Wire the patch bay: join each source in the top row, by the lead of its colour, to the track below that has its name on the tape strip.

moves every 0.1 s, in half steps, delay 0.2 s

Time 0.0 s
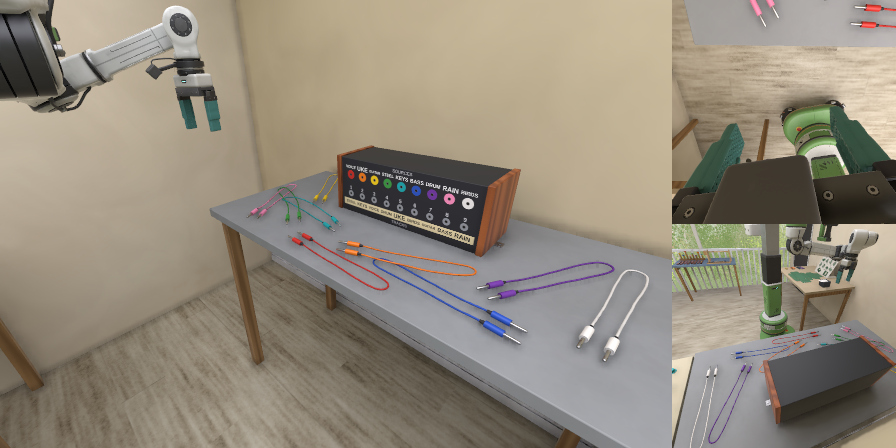C524 R409523466500600500584500446094e336492440

hold
R500494500
R500480500e500482500
R500464500e500464500
R500452498e500452500
R500446498e502452502
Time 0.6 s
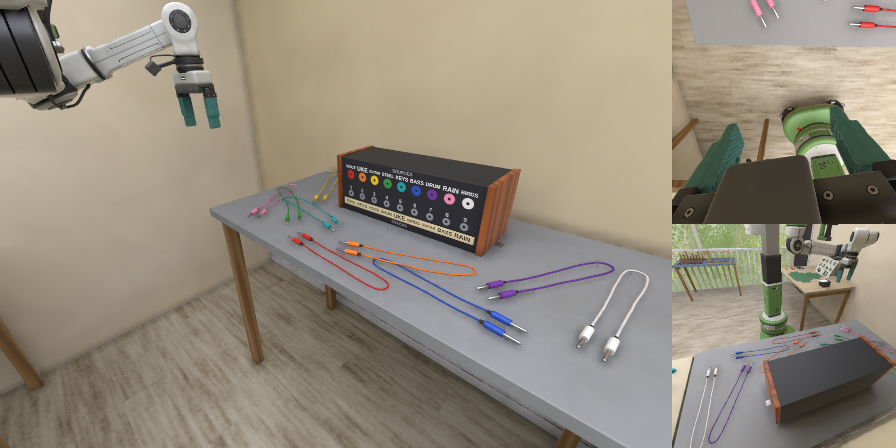C524 R409520467500600500584500446094e336491440

R500450500e502452502
R500458500e500458500
R500462500e500462500
R500470500e500468498
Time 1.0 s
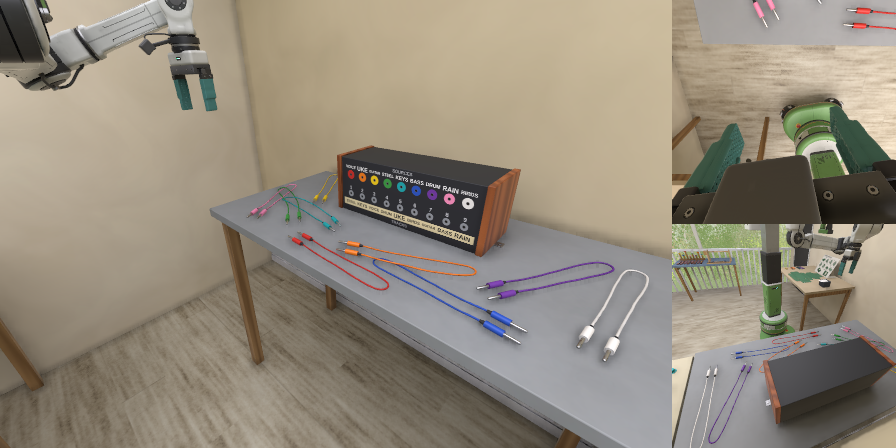C524 R409510466500600500584500446094e336481440

Re500484498
hold
hold
hold
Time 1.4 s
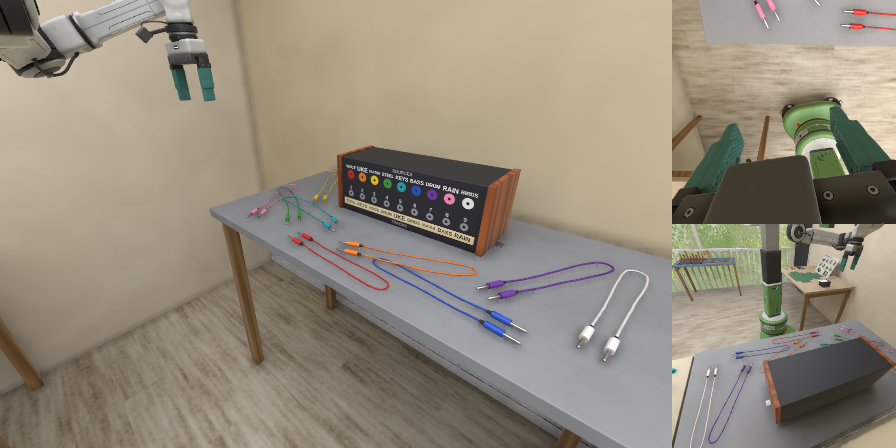C524 R409505466500600500584500446094e336474440

hold
hold
hold
Re506522502
hold
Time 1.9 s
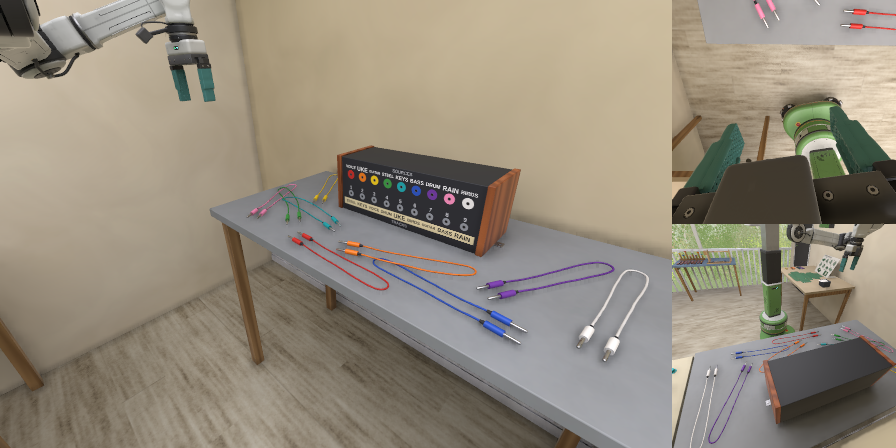C524 R409505466500600500584500446094e336475440

hold
R500498498
hold
hold
hold
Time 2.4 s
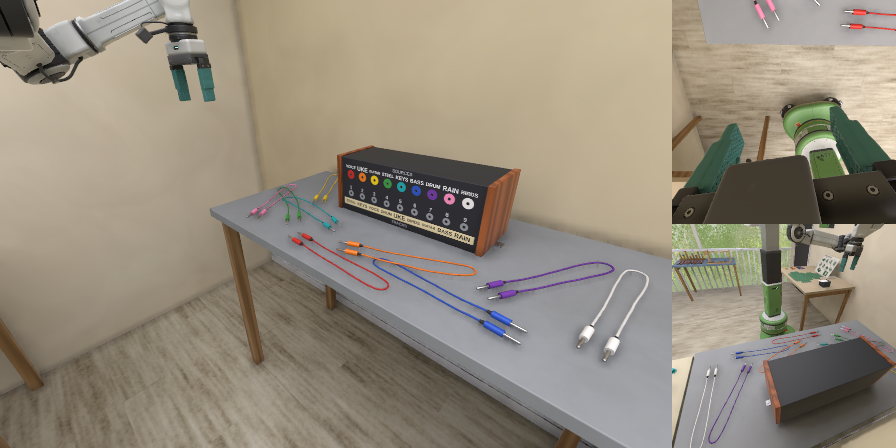C524 R409505466500600500584500446094e337477440

B502501499
B506503498
B510506497
B515509496
B519512495
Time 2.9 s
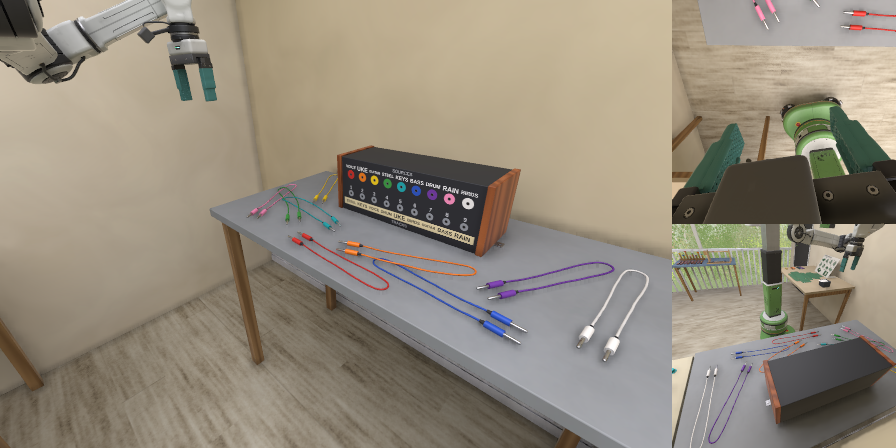C524 R410505467500600500584500446094e338477441

B524514494
B528516493
B531518492
B533520490
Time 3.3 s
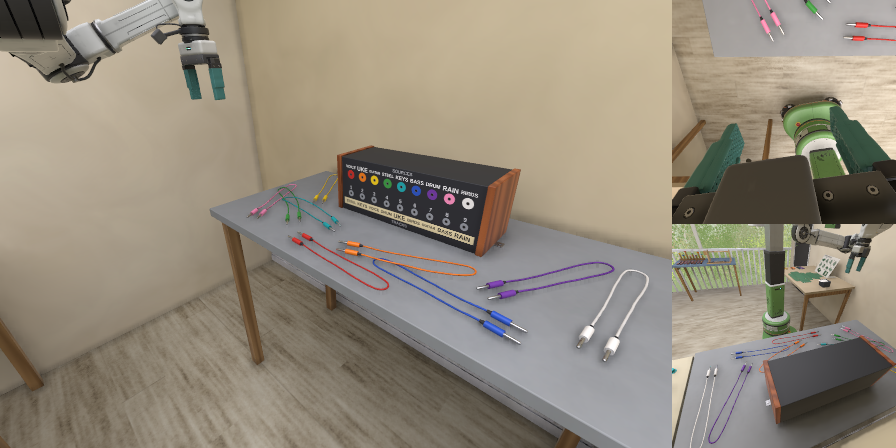C524 R413505477500600500583500444094e340477451

B535522490
B537522490
B539523489
B540523489
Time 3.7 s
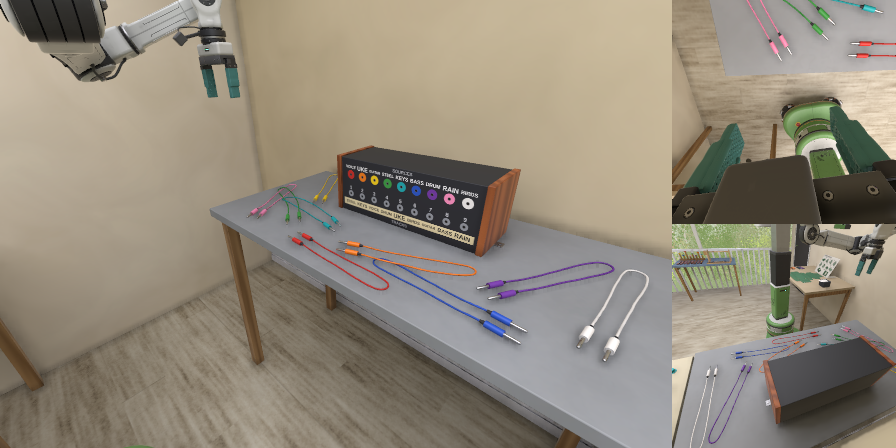C524 R419505493500600500581500442094e345477468

B539523489
B538523489
B538522489
B536521490
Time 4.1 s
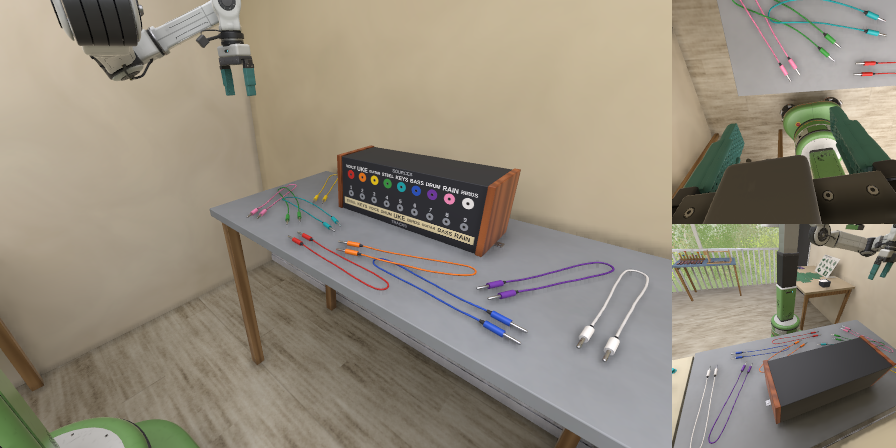C524 R426505508500600500580500440094e352477488

B533520491
B531518492
B528516493
B524514493
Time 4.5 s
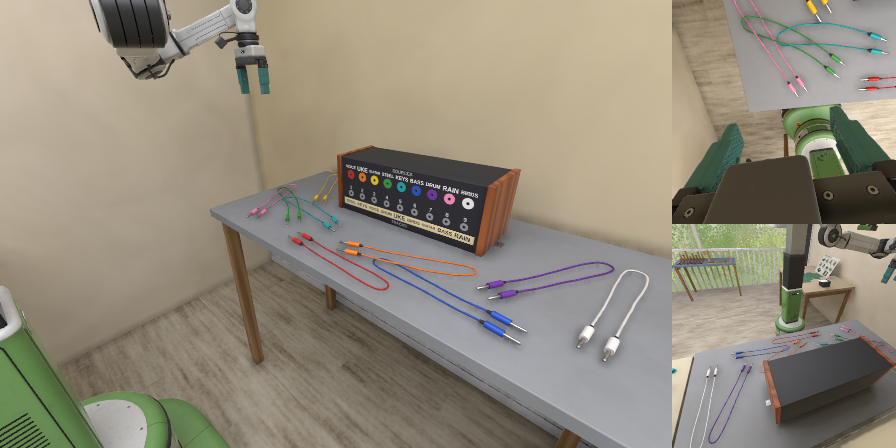C524 R433505526500600500577500437094e359477506

B519512494
B515509496
B510506497
B506504498
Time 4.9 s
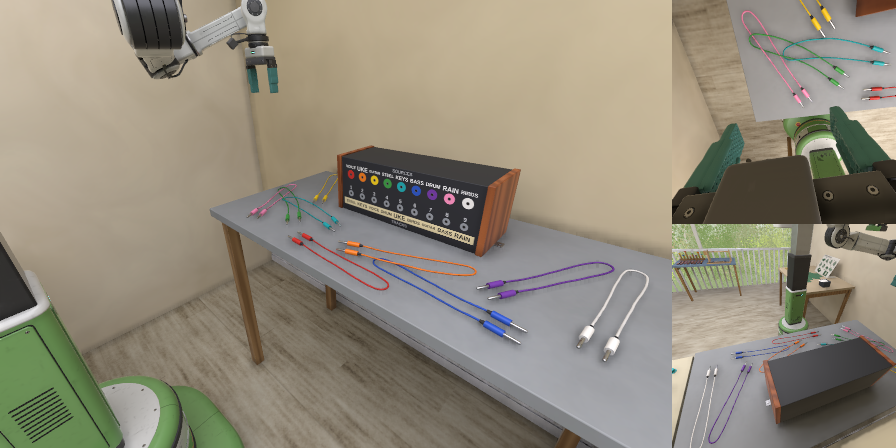C524 R438505536500600500576500435094e364477518

hold
hold
hold
hold
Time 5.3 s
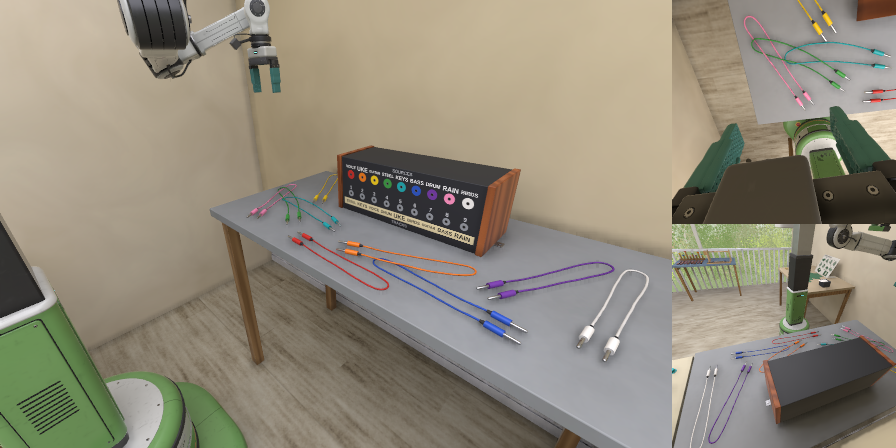C524 R439505538500600500576500435094e365477522

hold
R510502493502500500460e500494502
R523504488502500498460e504482506
R542508477504500496460e515480511
R560510466506502496500e531492518
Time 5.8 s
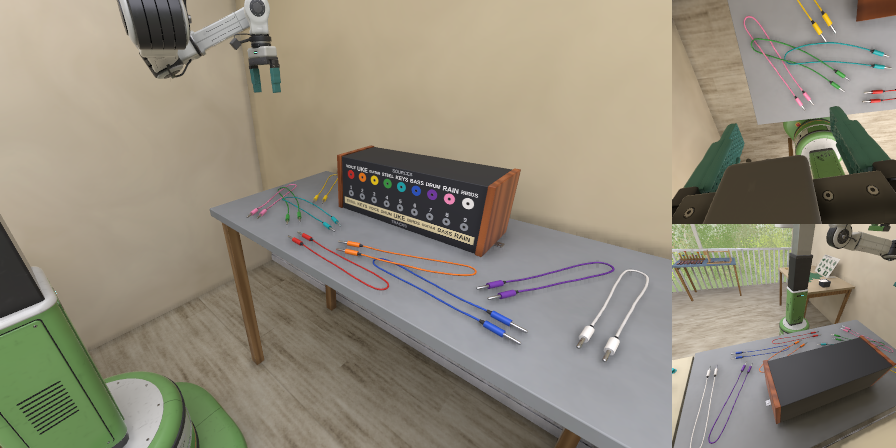C524 R440505537500600500576500435094e365477522

R575514452508502493460e550500522
R584518446508502493460e558494526
R584518440507502491461e564496523
R584518436509502491500e572506523
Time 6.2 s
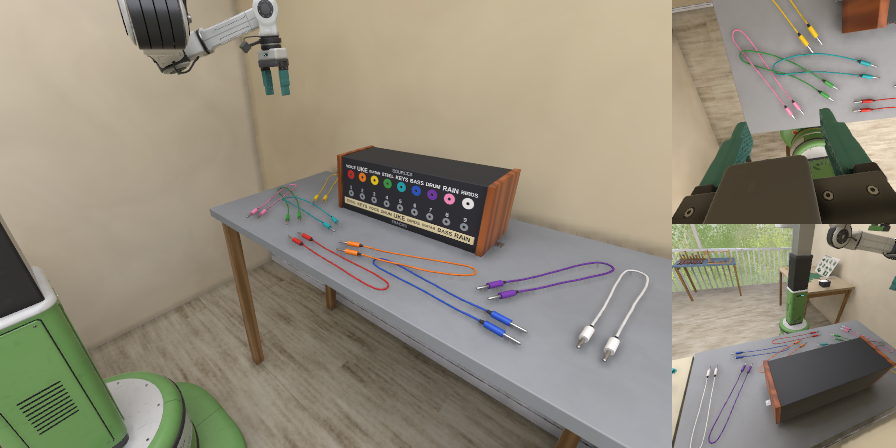C524 R452507531503600504575500434069e372474525

R579518432509500491500e572496523
R577518430509502491500e576490521
R573516427509502491500e585492516
R573518423509502489500
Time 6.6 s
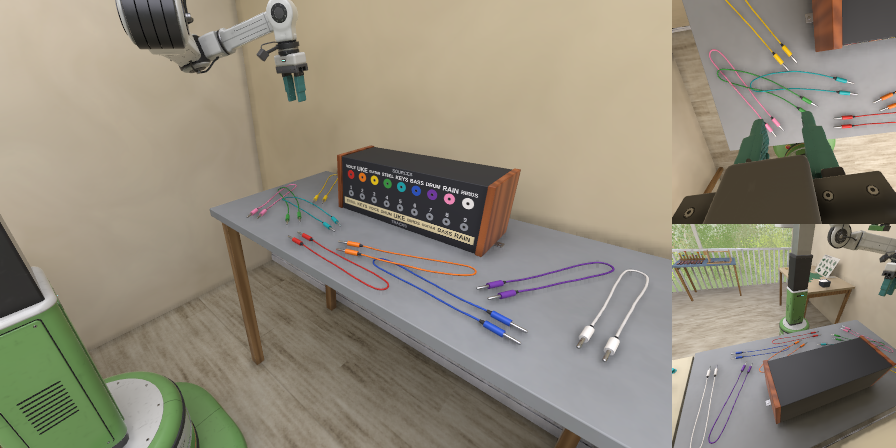C524 R469511517509599510575500434033e386474530

R568520421509502489500
R566516421511502489500e600496503
R564516417511502489500e606468498
R560516415511502489500e612466490
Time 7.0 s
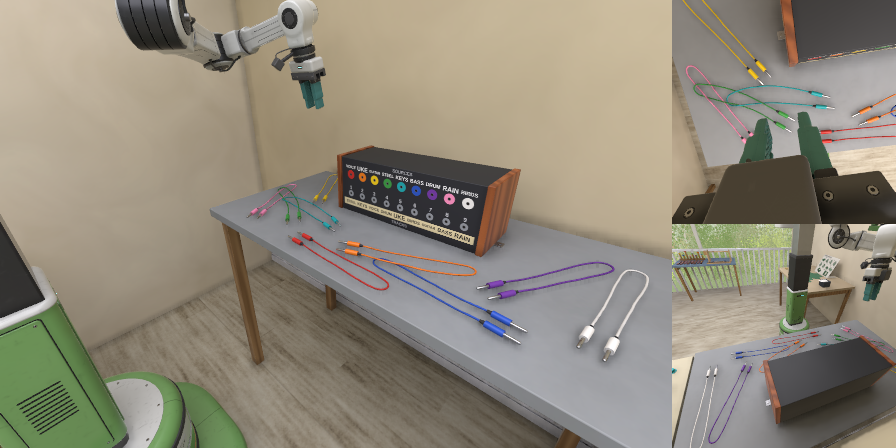C524 R483515504515597517574500433030e406474533

R556516414511502489500e615486482
R554516412511502489500e618504471
R552514410511502489500e622486463
R546514408511502489500e623464453
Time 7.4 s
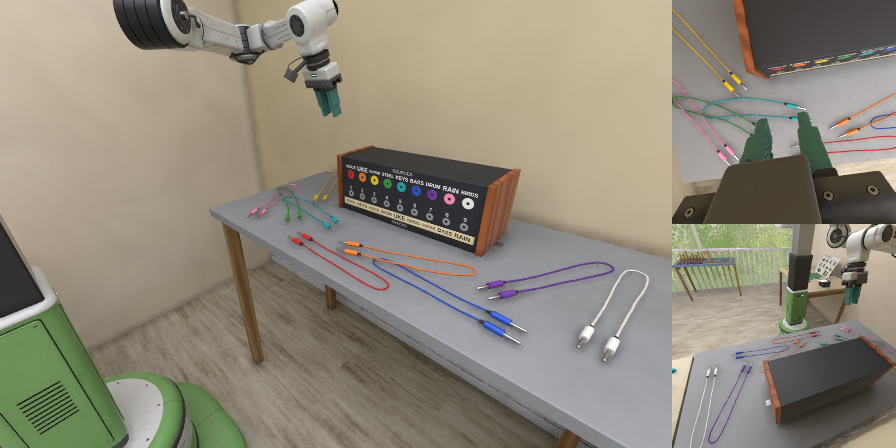C524 R497519484523594526573500432030e429469531

R541514405511502489500e626456439
R535510405511502487500e621464427
R528508412509502489500e605470424
R519510424507502491500e587466426
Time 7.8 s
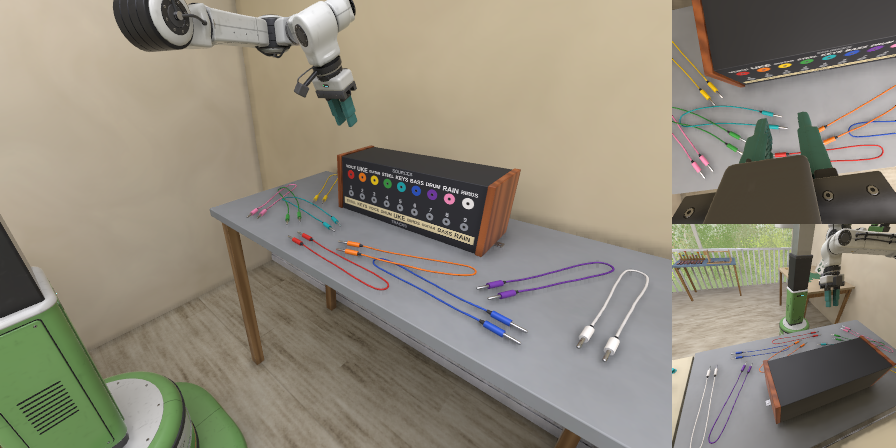C524 R507522465531589533572501431030e456463520

R512506445506502494500e560466444
R506502466504502496500e537476459
R503500484e517488481
hold
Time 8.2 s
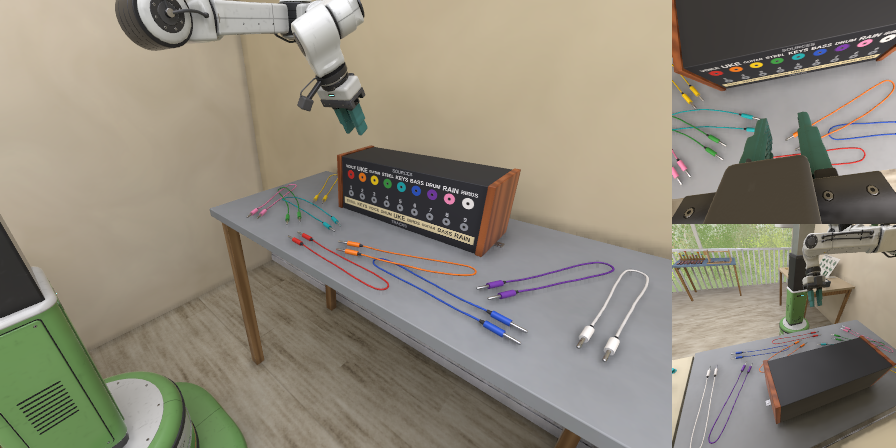C524 R512524450537585538572500430030e474456506

R500500500500500500500
hold
hold
R500508498500502500500
R500518496500508500500
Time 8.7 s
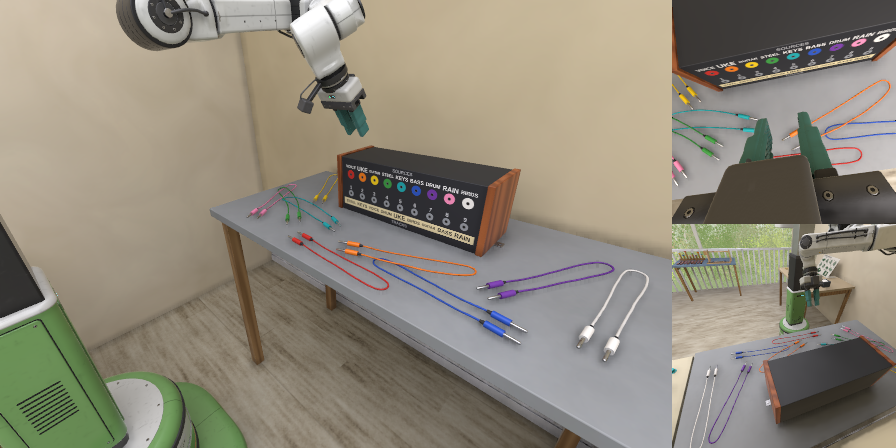C524 R512524447538584539571500430030e477455503

R499530492500520500500
R501538492500534500500
R503540490498552502500e472502528
R503538488498566502500e461492537
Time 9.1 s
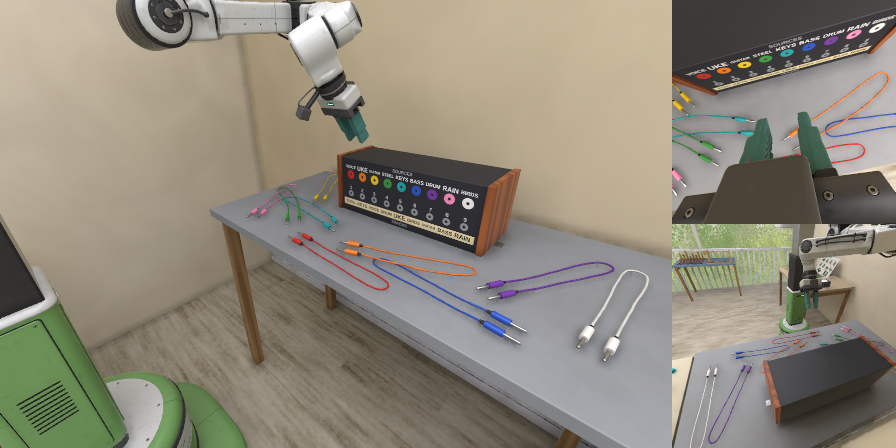C524 R512528446541584536566500425030e476457504

R501534486498574502500e451484544
R501532486500578502500e451480540
R499530486500578502500e451476538
R497530486498578502500e456468529
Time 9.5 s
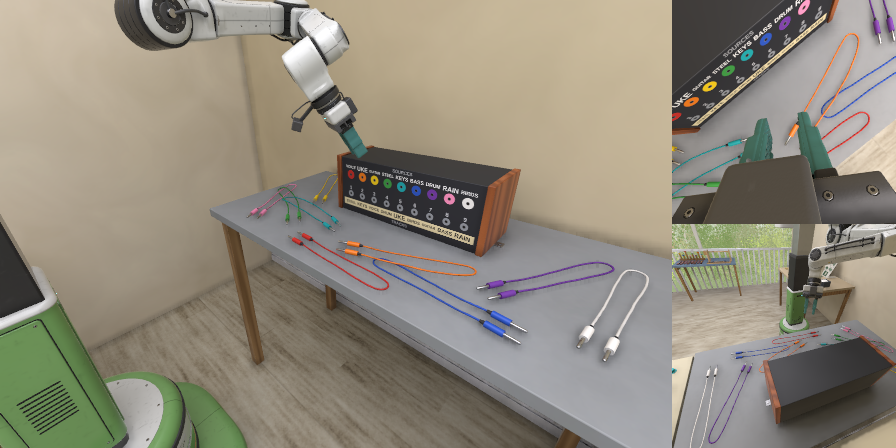C524 R513537443552585511521500402030e469456510

R497532486498578504500
R497532486500578504500
R495532486500578502500e516432473
R493530488500574502500
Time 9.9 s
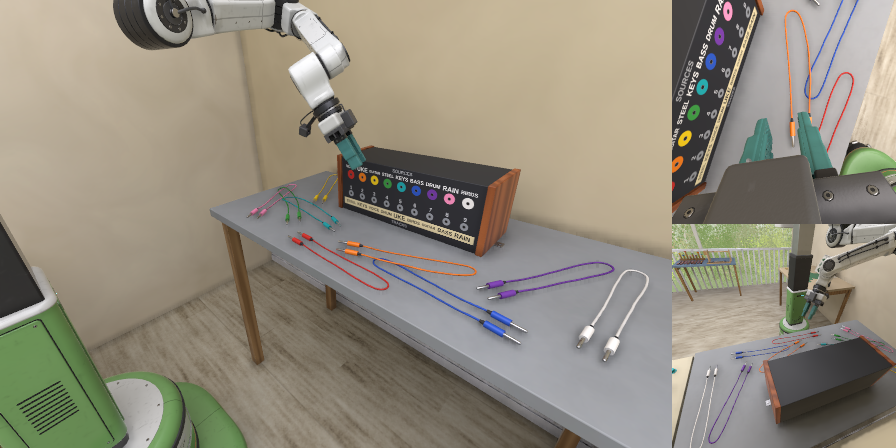C524 R513544440548586482465500406030e461450516

R496520494500554502500
R500508496500530500500e534452449
R498506496500520500500e529466456
R498510496500516500500e524482468
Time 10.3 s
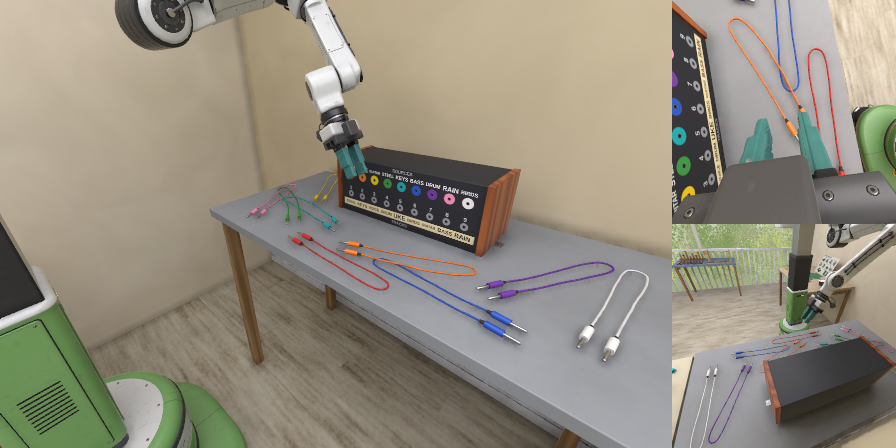C524 R512549438534587464428500431030e468435507

R500514496502514500500e477556546
R500508498502516500500e424624612
R498500502498518500500e425614594
R500498498498518500500e455568547
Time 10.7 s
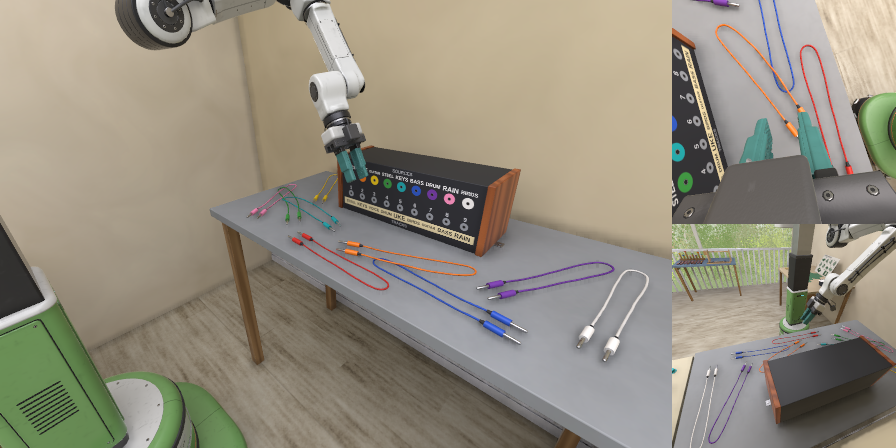C524 R511552438530587461420500439030e470435505

R500504496500516500500e478548522
R496510498500524500500e474564522
R494518498502542500500
R494524496502558500500e473604516
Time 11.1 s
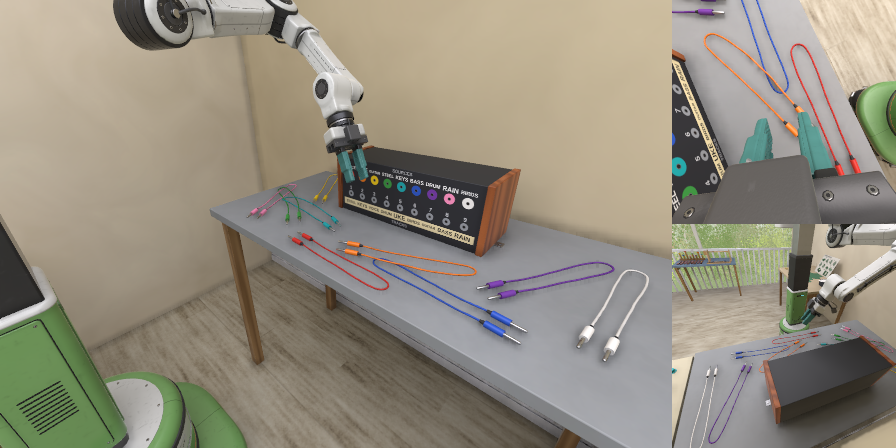C524 R511552437525587458414500449030e459453518

R494528494502570500500e494596498
R492532497502576500500e515572483
R492534499504578498500e534548471
R492532501502578498500e544534465
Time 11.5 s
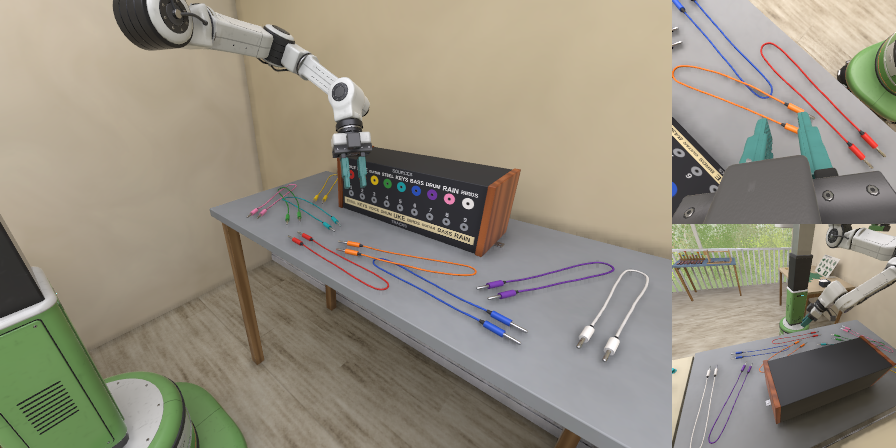C524 R510557437507587452401500484030e454472521

R492532503502578498500e549526460
R494532502504578498500e555520454
R494534504504578498500e557516450
R496532506502578498500e553510450
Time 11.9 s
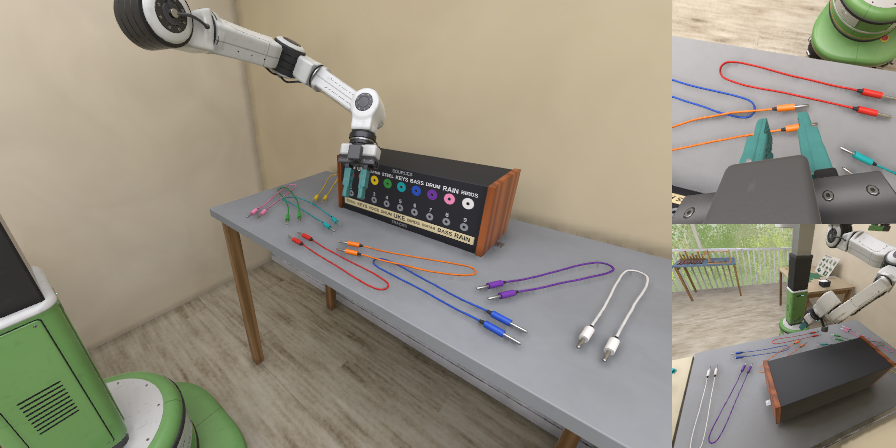C524 R508565437479588458411500546030e462480514

R497532508502578498500e554506446
R499532508502578498500e552504444
R501532508502578498500e546506445
R501532510502578496500e542502447
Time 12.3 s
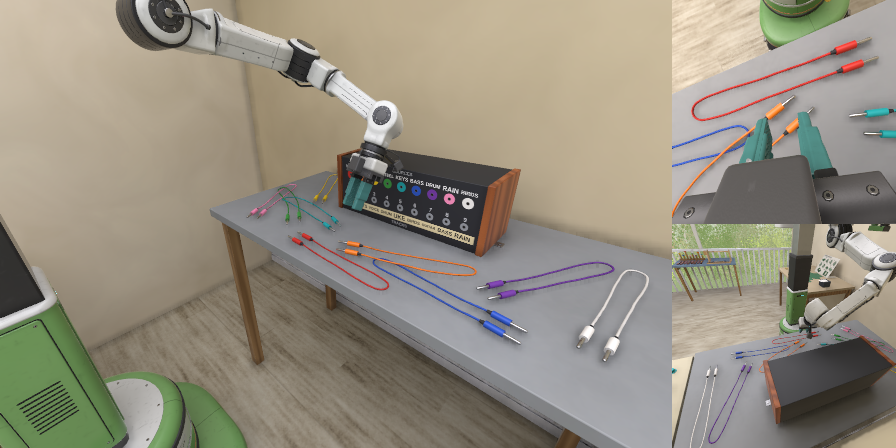C524 R507571439461589477450500587030e474483503

R503532510502578496500e536502449
R505534510500576496500e533504452
R505534508500566498500e525508458
R502532506500554498500e521504464
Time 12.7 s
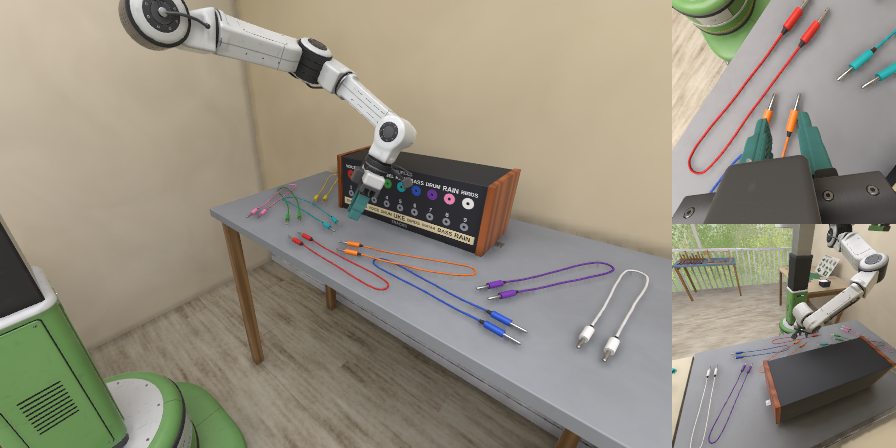C524 R508578441457590502505500600030e483484492

R502528504500538498500e512508475
R502520504500522498500e507508485
R502512502500510500500
hold
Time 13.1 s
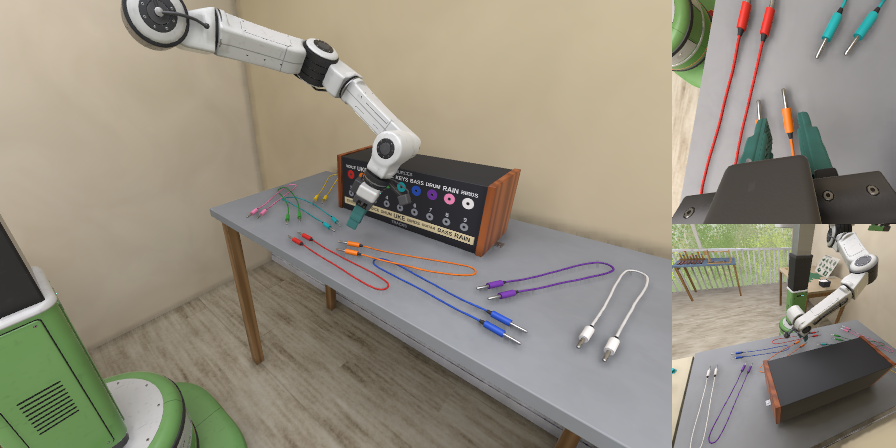C524 R508585442461591516539500592030e487485485

hold
hold
R498510500500498500500
R498524500500496498500
R498542498500496498500
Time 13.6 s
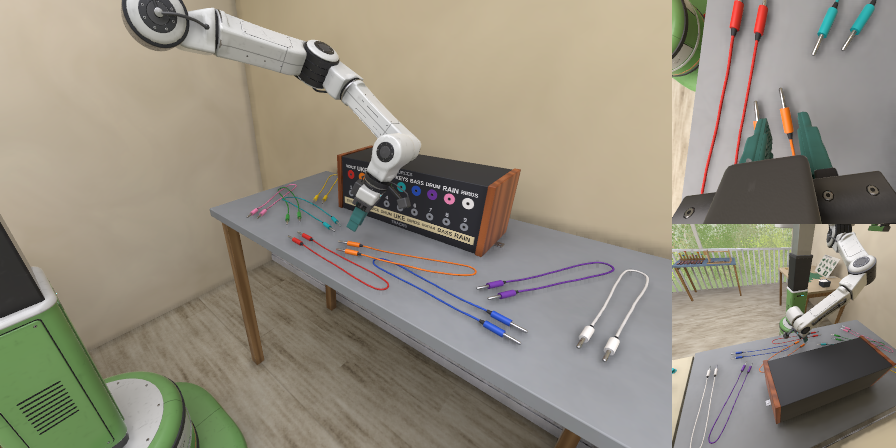C524 R509586442461591517542500591030e487486484

R500552498500496500500
R500552500
R500542502e499524482
R498526500
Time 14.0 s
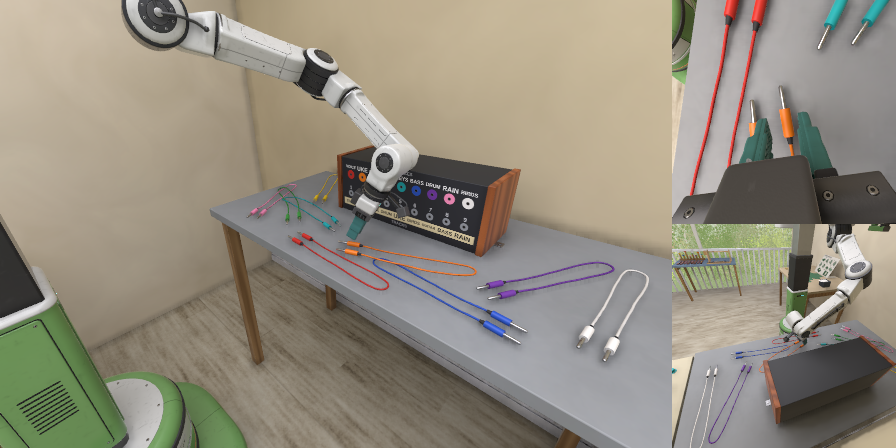C524 R508594442461591516539500592030e486492482

R500514498
R500506500
R500502500
hold
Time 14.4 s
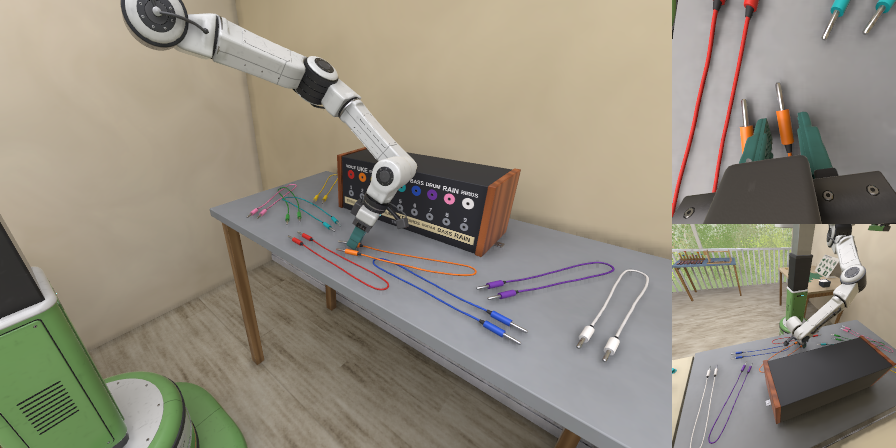C524 R508600442461591516539500592030e486496479

hold
R500500500500500500470
hold
hold
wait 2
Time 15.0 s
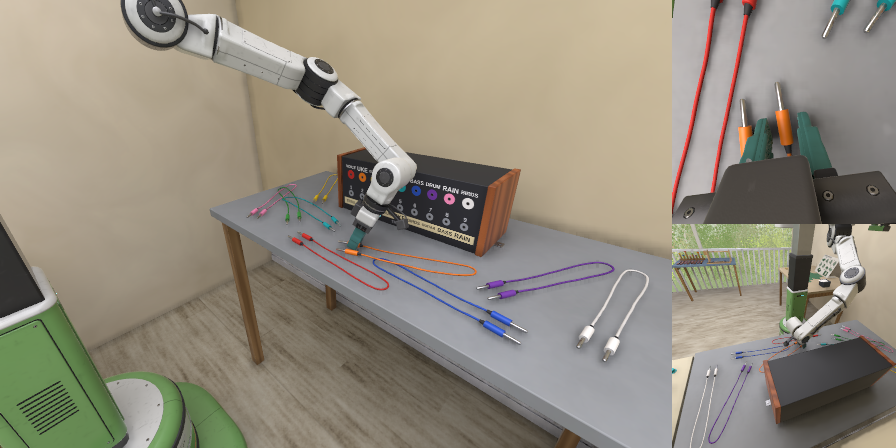C524 R508601442461591516539500592025e486496479

hold
R500498500
hold
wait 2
R500490498500496500500
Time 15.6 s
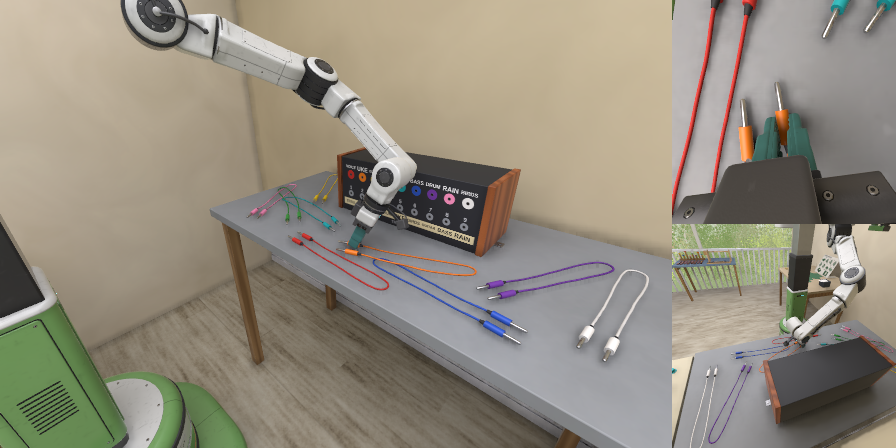C524 R508601442461591516539500592012e486496479

R498478498500490500500
R498466498500478500500
R498458494500464500500
R497454492500446500500e485480541
R497454490500434500500e477484548
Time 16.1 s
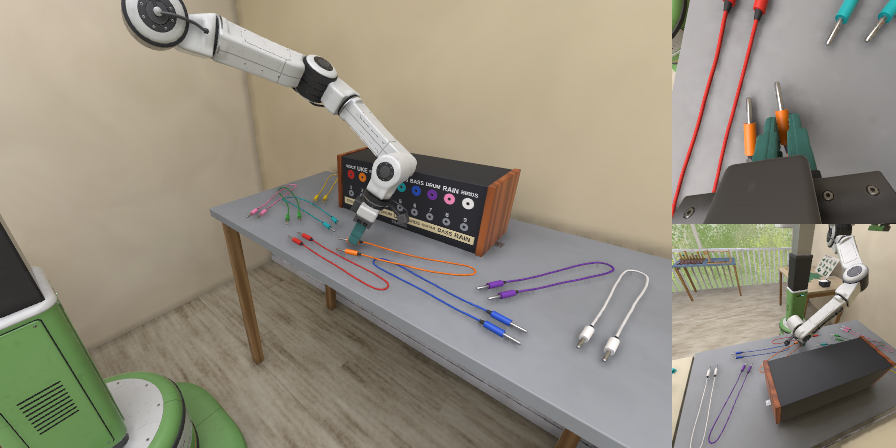C524 R508597442460591513531500595012e485494482

R497456488500426500500e472486552
R497458488500424500500e466490555
R499460486500424500500e462490555
R499460488500422500500e458490555
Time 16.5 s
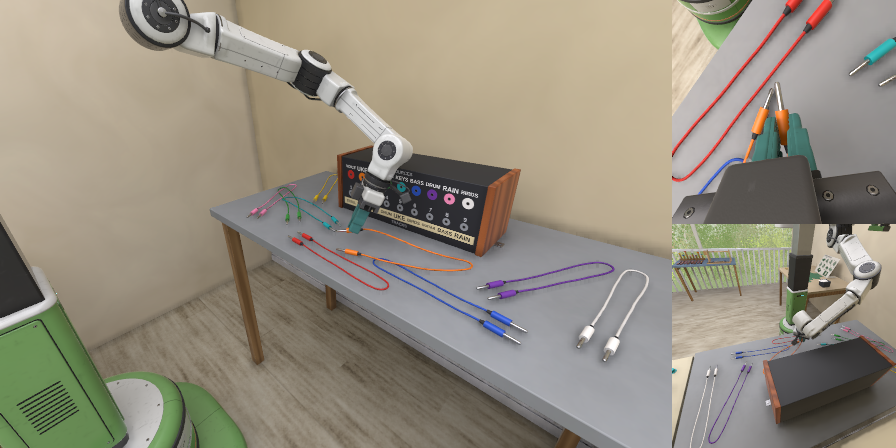C524 R508587440459591495487500599012e481491491

R501460488500422500500e456488553
R503460488498422500500e456484551
R503462486498424500500e457482547
R503462488500424500500e459478543
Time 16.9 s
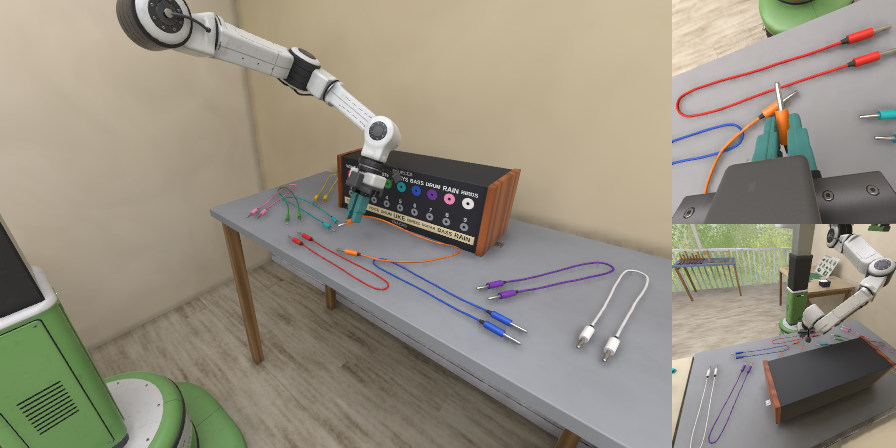C524 R508579437468591474436500577012e472488503

R507462491500422500500e463474539
R512462495500422500500e468466534
R518470501500422502500e478466526
R525476506500422502500e485462519
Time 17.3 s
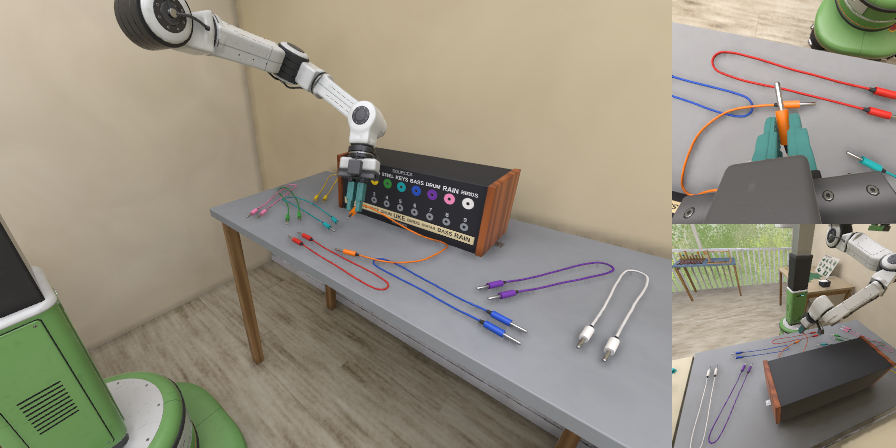C524 R509571435488591461405500531012e464483512

R531486514500422500500e493462513
R535494519500424500500e500464506
R536504523500424500500e508468499
R534512526500422500500e502494500
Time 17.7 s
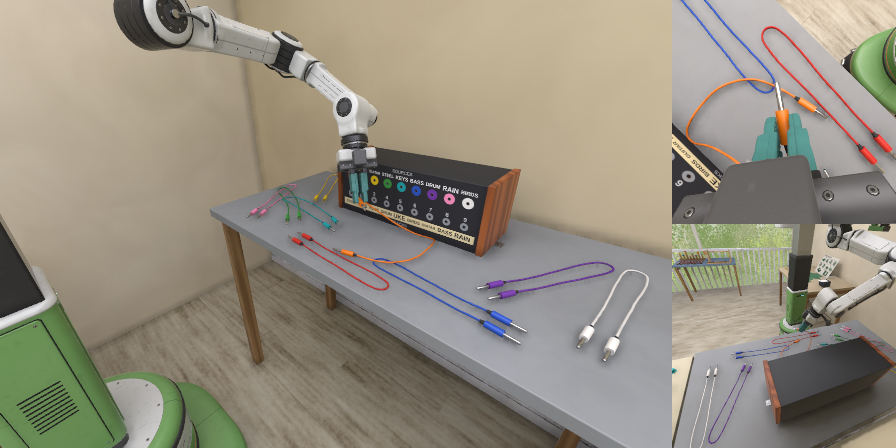C524 R514566436510591460403500475012e461476516

R532516528500422500500e492530501
R532518530500420502500
R532520530500420500500
R528522528500422500500
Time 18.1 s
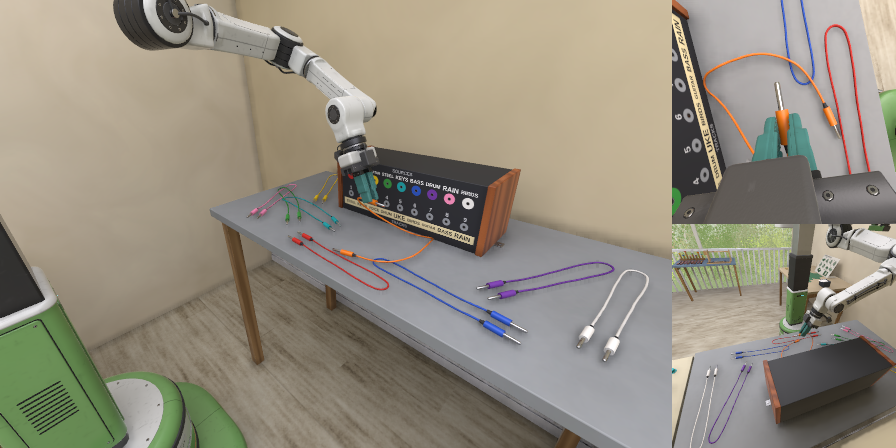C524 R520568440528591469426500433012e460475516

R526524528500422500500e501558482
R524524528500422500500e506558475
R522526528500422500500e512554471
R518528529500422500500e514556467
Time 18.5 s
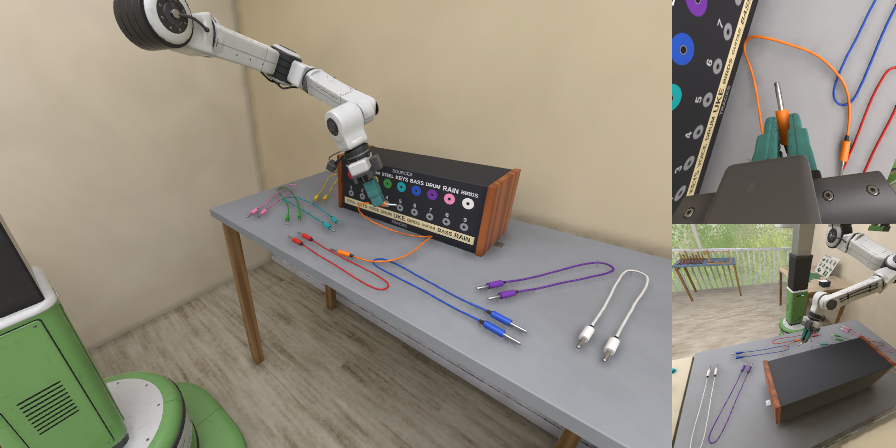C524 R527573447540591491481499402012e459486514

R516528529500422502500e517554461
R516528525500424502500e519550459
R516528525500434500500e517542461
R514528523502446500500e514534465
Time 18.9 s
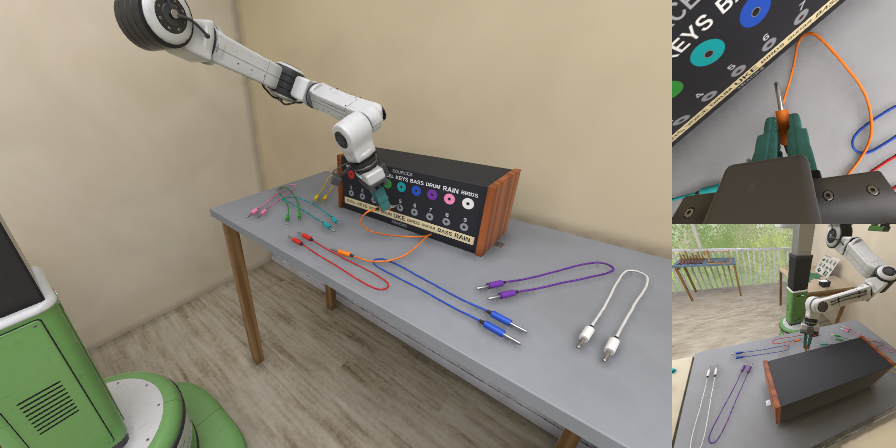C524 R532579453538591514536499407012e462498508

R511522517502464500500e510522475
R507516512500480500500e507514485
R504508506
R500502502500498500500
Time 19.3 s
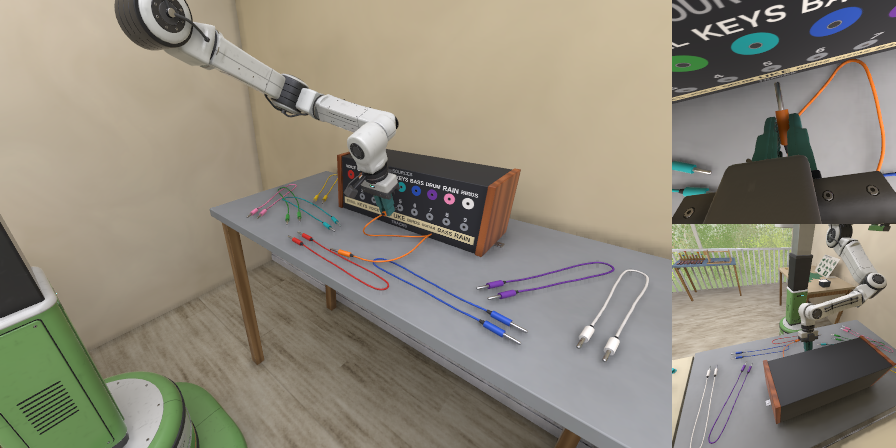C524 R535584458529591528570500428012e465505501

hold
hold
hold
R504498504
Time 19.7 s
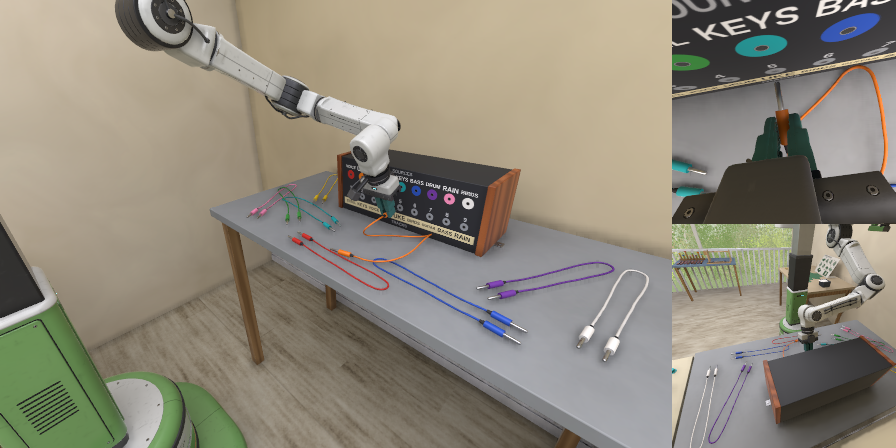C524 R535586459528591529572500431012e465506500

R509498507
R513500509
R513500511
R511500511
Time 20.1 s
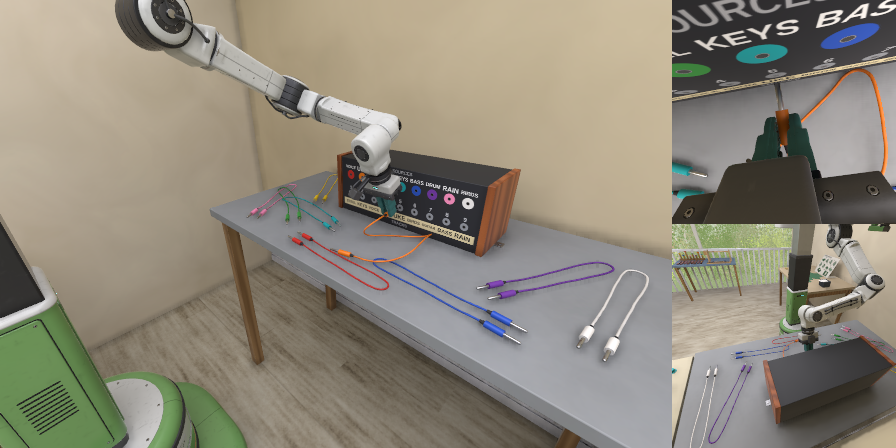C524 R536585460528591529572500431012e465506500

R509498511
R507498508
hold
hold
